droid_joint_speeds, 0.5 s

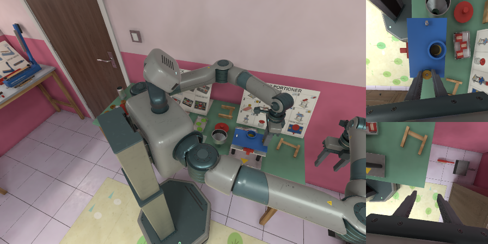R joints 92 64 -86 93 -89 94 -6, 610 -469 197, 0 0 -100, 57 -82 0, 63. L joints 95 -13 -90 80 94 -90 -134, 510 -217 194, 0 0 -100, 73 69 0, 27. Torso joints 702. Base. Camera -127 -495 987, 34 60 -73, 83 -56 -7

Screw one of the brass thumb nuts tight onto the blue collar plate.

[0.00, 0.00, 0.00, 0.00, 0.00, 0.00, 0.00, 0.50, -0.02, 0.00, 0.02, 0.00, -0.02, -0.02, -0.44, 1.00, 0.000, 0.000, 0.000, 0.000]
